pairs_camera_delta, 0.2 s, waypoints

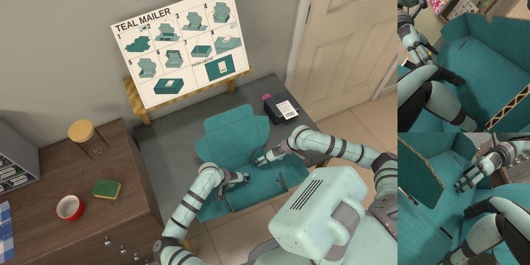R 294 119 1173, 2 38 93, -97 24 -7, 81, tips 13 -11 103, 18 89 104, 3 90 105. L 157 216 1159, 14 52 84, -92 39 -9, 81, tips 12 9 104, 17 -84 106, 4 -90 104. Base. Camera 1876, -12 -54 -84

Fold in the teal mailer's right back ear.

R: position x=+31 y=-8 z=-9 rotation rx=-4.0 ry=+0.7 rz=-0.5 thumb thumb_x=+0 thumb_y=+0 thumb_z=+0 index index_x=+0 index_y=+0 index_z=+0 middle middle_x=+0 middle_y=+0 middle_z=+0 | L: position x=+0 y=+5 z=+7 rotation rx=-0.5 ry=-0.4 rz=+0.3 grip=-1 thumb thumb_x=+0 thumb_y=+1 thumb_z=+0 index index_x=+0 index_y=-5 index_z=-2 middle middle_x=+0 middle_y=+2 middle_z=+1 | base forward=+0 left=+0 turn_left=+0.0
